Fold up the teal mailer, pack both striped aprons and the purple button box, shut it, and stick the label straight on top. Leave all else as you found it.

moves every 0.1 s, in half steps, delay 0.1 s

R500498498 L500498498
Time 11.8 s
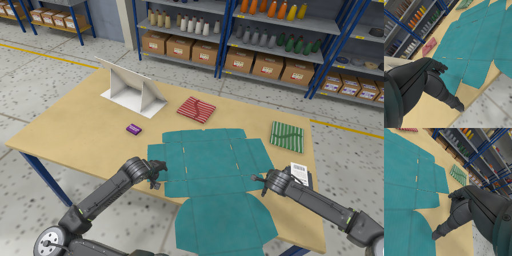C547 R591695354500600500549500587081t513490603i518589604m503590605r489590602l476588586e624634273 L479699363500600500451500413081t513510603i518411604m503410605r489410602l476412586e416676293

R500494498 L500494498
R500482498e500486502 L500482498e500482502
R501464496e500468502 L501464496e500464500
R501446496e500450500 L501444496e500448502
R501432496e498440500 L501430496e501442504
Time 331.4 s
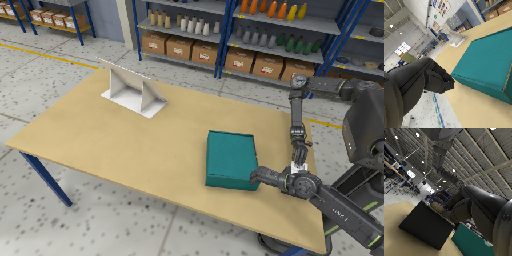C547 R648705392473553420483415450000t513534603i518543605m503544604r490543602l477540592e673664501 L575682353476595519574531441000t512466604i518458605m504459605r490458602l477456592e648638271

R506422511
R506406510
R503386503
R502374498
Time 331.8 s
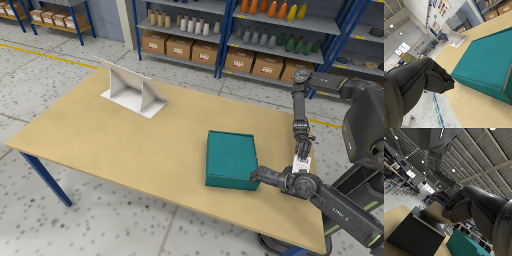C547 R648695394473553420483415450000t513534603i518543605m503544604r490542601l477540592e677657506 L575682353476595519574531441000t512466604i518458605m504459605r490458602l477456592e648638271

R503400497
hold
hold
hold
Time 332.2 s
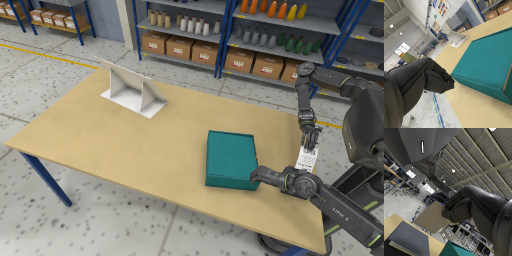C547 R648680393473553420483415450000t513534603i518543605m503544604r490542601l477540592e679652508 L575682353476595519574531441000t512466604i518458605m504459605r490458602l477456592e648638271

hold
R502498500
R498498500500502502500 L502498502
R473498502500516502500 L494498507496508499500
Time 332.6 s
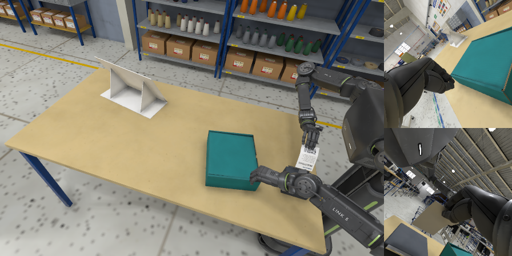C547 R648680393473553420483415450000t513534603i518543605m503544604r490542601l477540592e679652508 L575682353476595519574531441000t512466604i518458605m504459605r490458602l477456592e648638271

R445498506500530500500 L486498515493514496500
R422498509500544500500 L479498520491522496500
R412500511500550500500e479520483 L476498523491524494500
R408500510500554500500 L476496525491526494500
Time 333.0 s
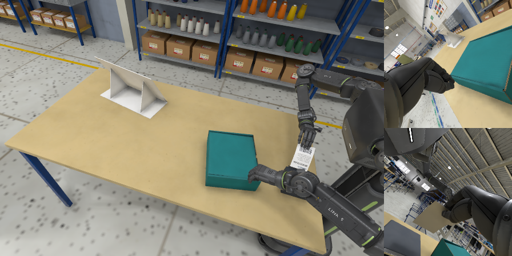C547 R640679394462553424476415453000t513534603i518543605m503544604r490542601l477540592e679657507 L573682355479596518570527434000t512466604i518458605m504459605r490458602l477456592e644644274

R406502510500556500500 L476496525489526494500
R404502509502556500500 L478496526489526494500
R404502509502556500500e442508458 L478496526489526494500
R404502509502556500500e439510452 L478496526491526494500
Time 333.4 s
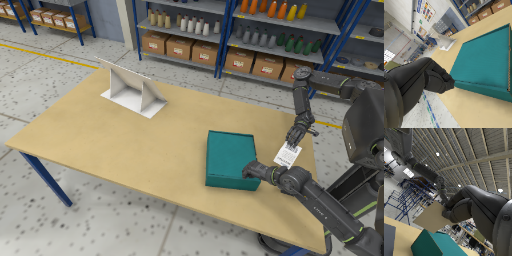C547 R624679395442552438464415462000t513534603i518543605m503544604r490542601l477540592e671658502 L569682359485598515562521424000t512466604i518458605m504459605r490458602l477456592e637652279

R404500509502556500500e438510447 L477496528491526494500
R404500509502556500500e441518442 L476496525489526494500
R404500507500556500500e441522434 L476496527489526495500
R404498507500556500500 L477496528489526495500
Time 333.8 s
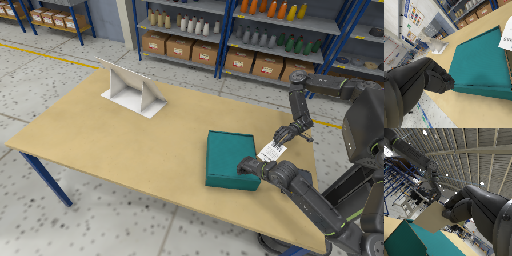C547 R608680397427553457454415473000t513534603i518543605m503544604r490542601l477540592e662660494 L565682362491599511551515415000t512466604i518458605m504459605r490458602l477456592e630657286

R405498505500556500500e451538426 L477496528491526496500
R403496505500556500500e464556422 L477496528491526494500
R403496505500556500500e474572414 L478496526489526494500e453500553
R402498507500556500500e482580406 L477496528489526494500e454486551
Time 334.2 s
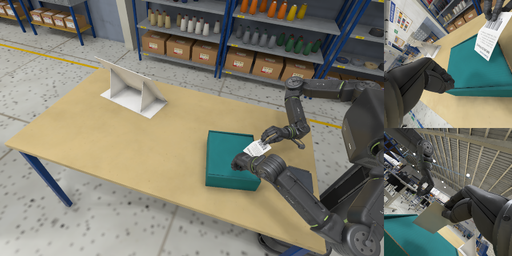C547 R590680399417553482448415489000t513534603i518543605m503545604r490542601l477540592e656667483 L561681366496600507537508408000t512466604i518458605m504459605r490458602l477456592e623659294

R404498507500556500500e486578398 L477496528489526495500e456478550
R410504509500552500500e490570397 L479498532491524496500e458474550
R421510507500546500500e493560402 L479504538491520496500e461474549
R445524506500532500500e505556421 L484514552495514497500e463476549
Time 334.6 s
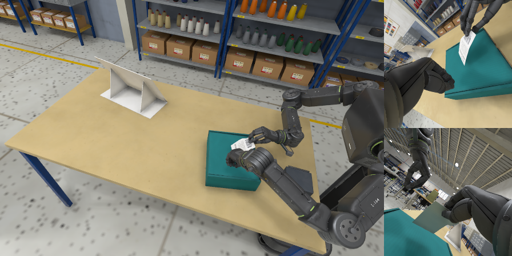C547 R577680400415553503447415502000t513534603i518543605m503545604r490542601l477540592e654678468 L557682370499600502526502404000t512466604i518458605m504459605r490458602l477456592e617656302

R469536503500520502500e517552442 L488520563496508499500e467478546
R487530503e518538467 L495518552e478484534
R498520502
hold
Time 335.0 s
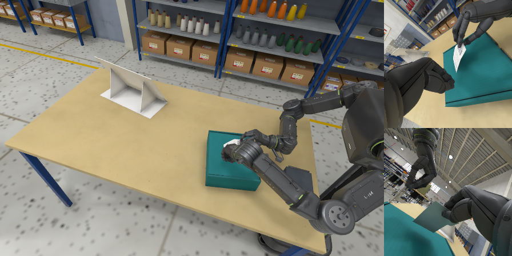C547 R571685401416553512447415508000t513534603i518543605m503545604r490542601l477540592e656685461 L555684378500600500521500402000t512466604i518458605m504459605r490458602l477456592e613653307

L501500504
hold
hold
R497508505500498500500e509510498 L502504519
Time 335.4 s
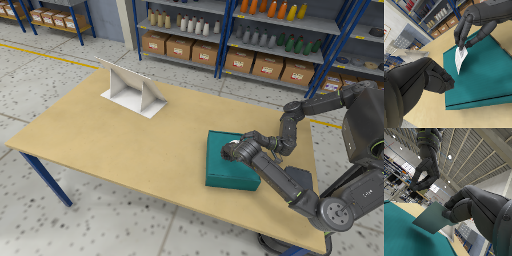C547 R571685401416553513448415508000t513534603i518543605m503545604r490542601l477540592e657685461 L555685379500600500522500402000t512466604i518458605m504459605r490458602l477456592e612653307

R492518507500496500500e515520495 L502512537
R495530505500494500500e520524494 L502518554
R503538503 L505524561
R512538501500498500500 L505524562
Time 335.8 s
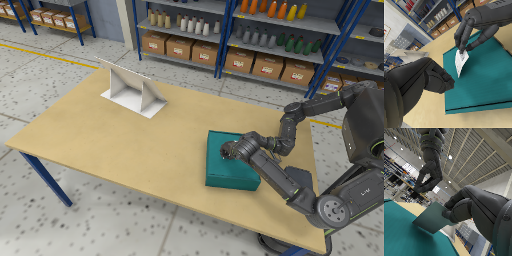C547 R570688401416553511448415507000t513534603i518543605m503545604r490542601l477540592e659688460 L555687384500600500522500402000t512466604i518458605m504459605r490458602l477456592e611654312

R518536500 L507526563
R523534499t500507498i499492497m501497499 L507524563
R523532499 L507524561
R520532500 L506526555
